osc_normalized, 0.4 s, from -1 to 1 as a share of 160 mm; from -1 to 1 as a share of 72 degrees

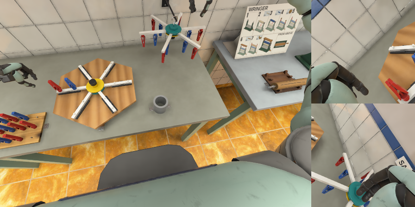R 581 -266 352, 0 0 -100, 82 57 0, 26, tips 13 20 105, 18 59 105, 3 59 105. L 504 397 187, 4 -6 -100, -100 -1 -4, 13, tips 13 -22 104, 13 -57 105, 5 -37 60. Base. Camera 108 -14 587, 46 -11 -88, -19 -98 2

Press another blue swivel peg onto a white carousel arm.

[-0.001, 0.003, 0.001, 0.000, 0.000, 0.000, 0.36, 0.000, 0.000, 0.000, 0.000, 0.000, 0.000, 0.000, 0.000, 0.000, -0.212, 0.484, -0.196, 0.023, 0.016, -0.004, 0.68, 0.000, 0.000, 0.000, 0.000, 0.000, 0.000, 0.000, 0.001, 0.006, 0.000, 0.000, 0.000]
